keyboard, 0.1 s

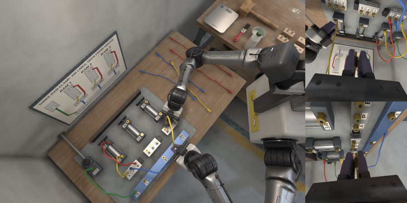R 83 1010 217, -25 82 -52, 89 -1 -45, 12. L 105 843 51, -43 82 38, -66 0 -75, 12. Base. Camera 1170, 0 95 31, 100 0 0

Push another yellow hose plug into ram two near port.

R> a7 f2 s2 x12 L> a15 f5 s4 x11
